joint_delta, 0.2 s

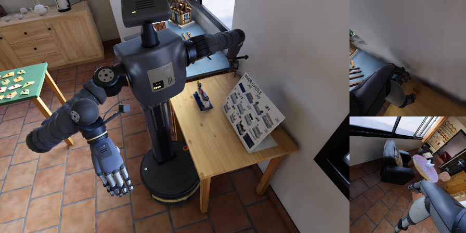R joints 63 68 -30 123 72 -99 42, 470 -317 502, 0 0 -100, 100 0 0, 96, tips 15 -12 123, 21 106 124, 4 106 125, -13 107 122, -28 104 102. L joints -48 75 -73 55 -45 -15 -84, -198 772 66, 10 9 -99, 67 -74 0, 38, tips 15 -21 124, 24 -73 126, 7 -73 126, -10 -40 66, -21 -39 59. Torso joints 785. Base. Camera 840 -278 1075, -63 28 -73, 48 87 -8

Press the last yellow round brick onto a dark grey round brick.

R501500500501500499501500 L534459497446507524472491t500496500i500505500m500506500l500500500
